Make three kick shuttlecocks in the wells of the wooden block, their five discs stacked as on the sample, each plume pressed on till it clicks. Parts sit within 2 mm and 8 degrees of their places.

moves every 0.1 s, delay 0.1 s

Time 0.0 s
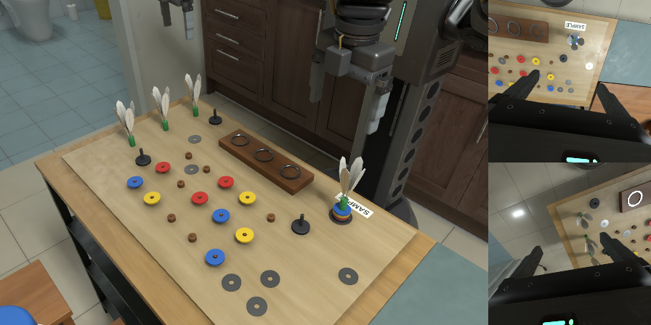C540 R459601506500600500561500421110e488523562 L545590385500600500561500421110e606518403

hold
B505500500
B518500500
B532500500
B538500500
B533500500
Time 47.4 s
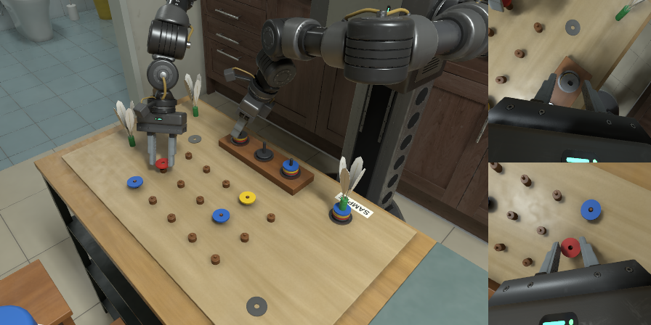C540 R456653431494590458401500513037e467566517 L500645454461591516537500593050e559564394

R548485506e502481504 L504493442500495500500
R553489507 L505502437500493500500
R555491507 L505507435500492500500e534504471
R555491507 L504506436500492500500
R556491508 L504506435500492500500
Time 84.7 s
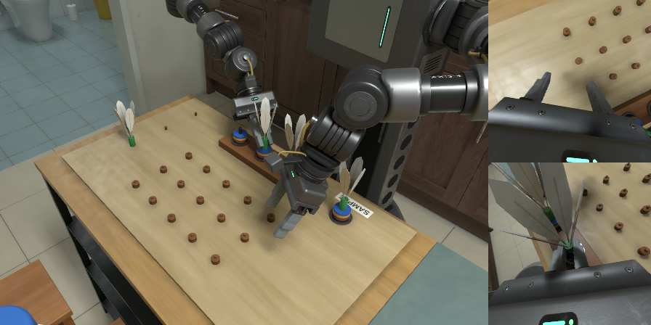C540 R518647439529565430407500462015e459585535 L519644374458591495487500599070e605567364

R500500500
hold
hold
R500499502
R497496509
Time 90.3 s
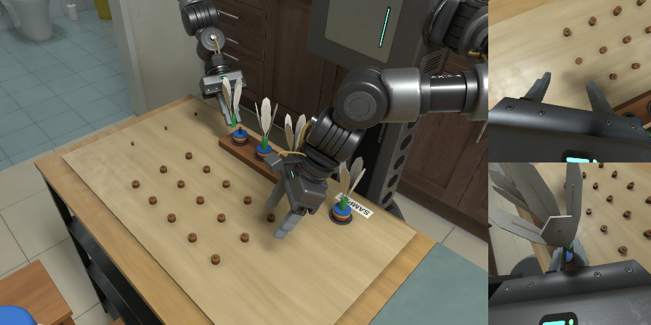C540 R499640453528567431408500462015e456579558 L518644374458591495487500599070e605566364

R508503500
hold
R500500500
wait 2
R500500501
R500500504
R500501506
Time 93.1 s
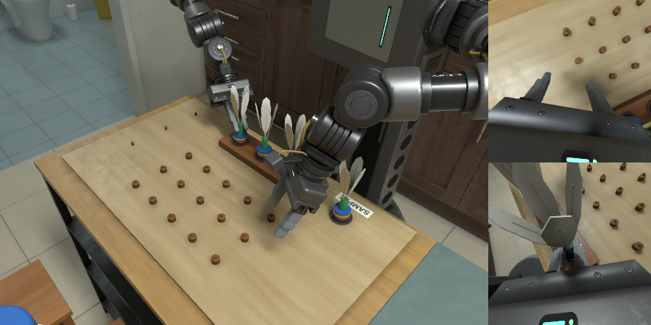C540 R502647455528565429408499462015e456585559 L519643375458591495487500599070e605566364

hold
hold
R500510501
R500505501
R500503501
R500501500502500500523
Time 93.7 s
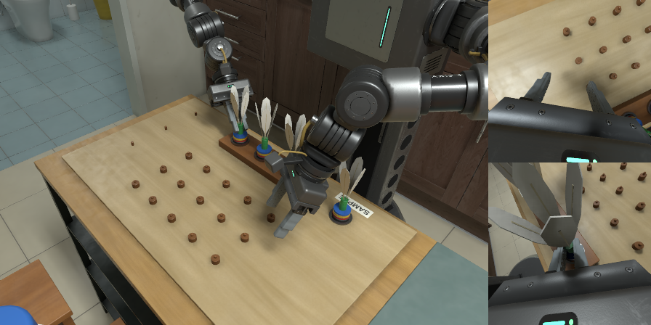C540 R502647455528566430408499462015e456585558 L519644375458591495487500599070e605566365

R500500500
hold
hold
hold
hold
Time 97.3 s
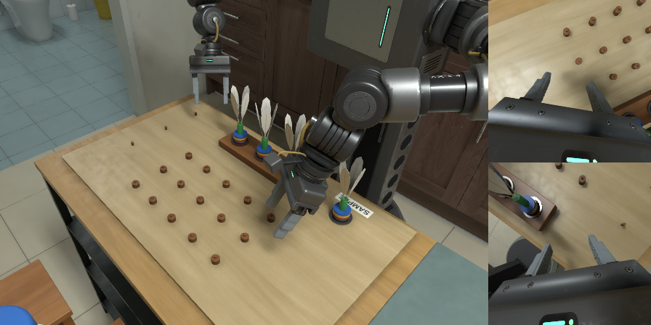C540 R481644483501590457400500497070e458563567 L518644374458591495487500599070e605566364

done
